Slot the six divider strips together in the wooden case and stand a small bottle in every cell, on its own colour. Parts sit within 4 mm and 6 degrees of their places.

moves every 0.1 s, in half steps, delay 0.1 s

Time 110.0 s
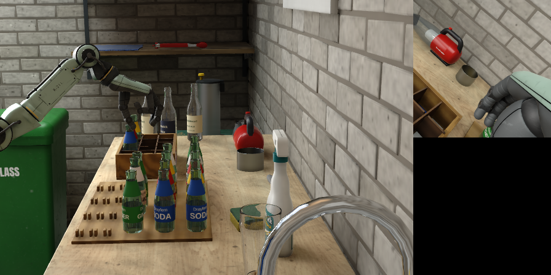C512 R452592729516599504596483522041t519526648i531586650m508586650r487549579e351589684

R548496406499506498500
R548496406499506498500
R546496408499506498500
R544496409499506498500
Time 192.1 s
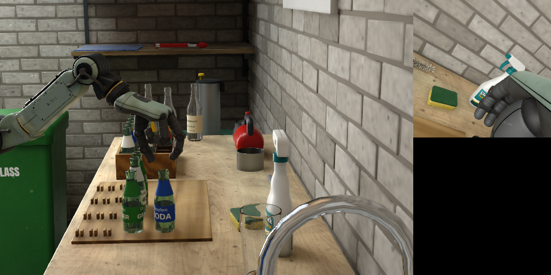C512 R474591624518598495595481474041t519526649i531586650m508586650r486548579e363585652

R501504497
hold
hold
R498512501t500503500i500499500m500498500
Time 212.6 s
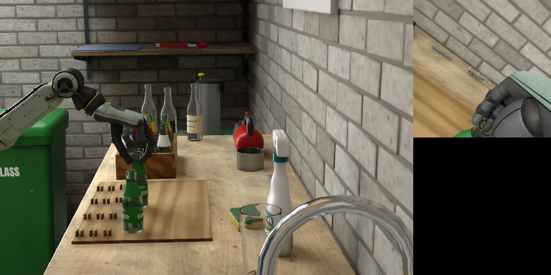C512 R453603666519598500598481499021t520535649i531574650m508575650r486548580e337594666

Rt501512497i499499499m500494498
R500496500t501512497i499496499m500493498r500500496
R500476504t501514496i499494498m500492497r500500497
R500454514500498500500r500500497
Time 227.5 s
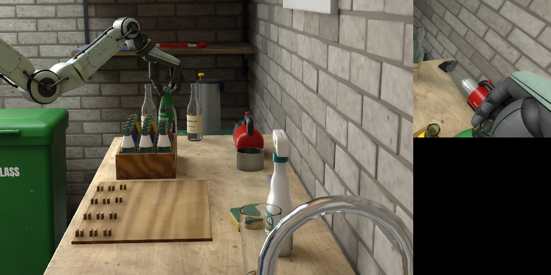C512 R465577790505599513590489543016t520537648i531571650m508573650r486552568e378562715

R500500500500500500500
R500498500
R499500498
R501516497504500502500
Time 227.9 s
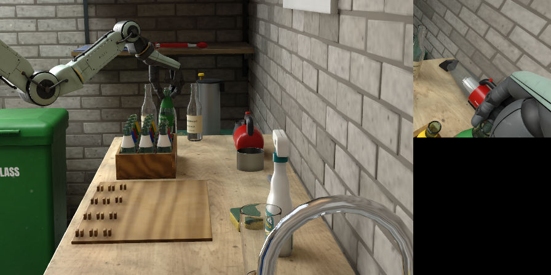C512 R465579790505599514590489543016t520537648i531571650m508573650r486552568e377562715

R499534498507500503500
R499538498
R499532498
R502520499
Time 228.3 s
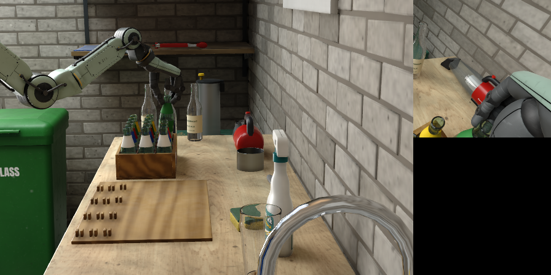C512 R465585789504599516590489542016t520537648i531571650m508573650r486552568e376565713

R502510496
R498510501499500498500t499520494i499491497
R492518505497500495500
R482536513491500489500
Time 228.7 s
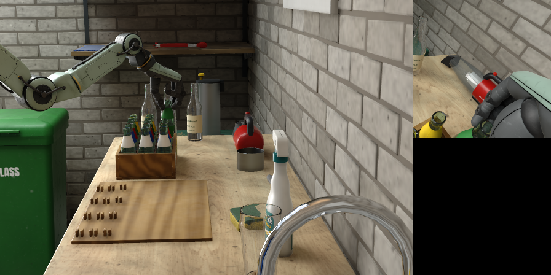C512 R466589789505599516590489542016t520537648i531571650m508573650r486552568e375566712

R480550517486500485500
R485554514490500487500
R490548506494500494500
R496530500
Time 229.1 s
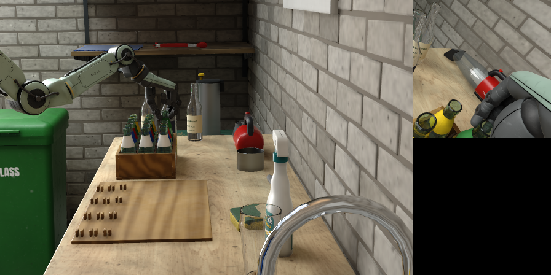C512 R463599792513599509589485543016t519537649i531571650m508573650r486552568e370569713

R500514500
hold
hold
hold
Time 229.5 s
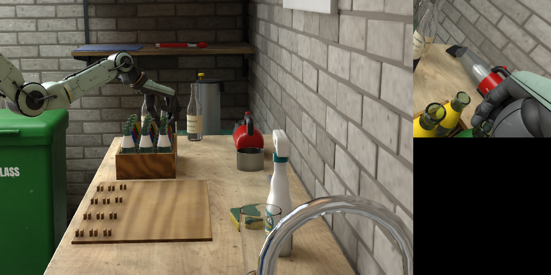C512 R462603792513599508589485544016t519537649i531571650m508573650r486552568e369570713

R499500498
Rt500510497i499496498m500495498
Rt500499500i500499500m500499500
R500498500i500501500m500501500
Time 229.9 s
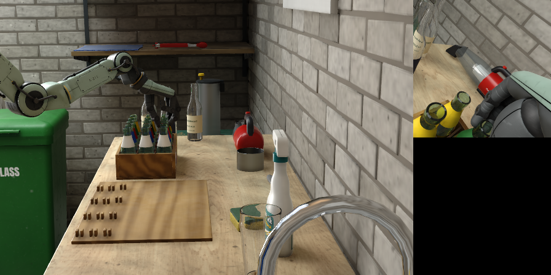C512 R462603792513599508589485544016t519537649i531571650m508574650r486552568e369570713

hold
R500496500t500501500i500501500m500501500
R500494500t500499500i500501500m500501500
R500486500t500496500i500506500m500505500r500500501
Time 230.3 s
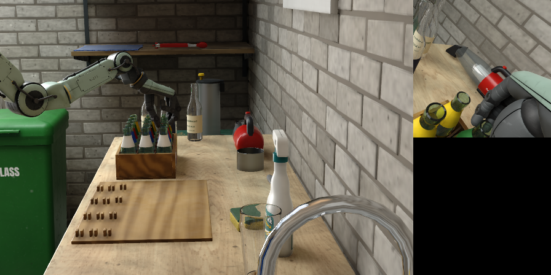C512 R462603792513599508589485544019t519535649i531572650m508575650r486552568e369570713

R500474500t500492499i500512499m500509499r500498505
R497452499t501490500i499513500m500510500r500497508
R494426499t501490500i499512500m500511500r500497508
R484414501501500497500t501490500i499510500m500510500r500499506
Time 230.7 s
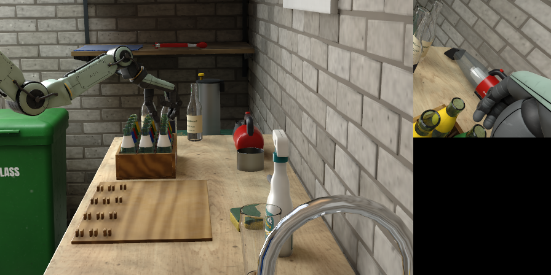C512 R462599792513599508589485544032t519530649i531580649m508581650r486550571e369569714

R469416500t500490500i500511500m500511500r500500504
R451426497501500494500t500491500i500509500m500509500
R435438498502500492500t500495500r500500502
R434456496502500492500
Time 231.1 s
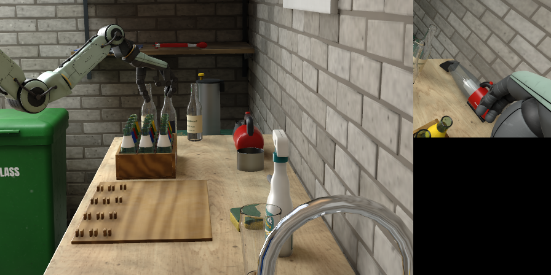C512 R456578792517598509588481543061t519516649i531596650m508596650r486549579e368569716

R450470499501500494500
R471484499501500497500
R490494499
hold
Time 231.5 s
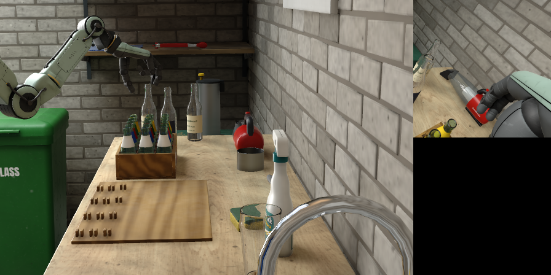C512 R445571792522597511587475543065t519514649i531598650m508598650r486549580e362572715

R500502500
hold
hold
hold
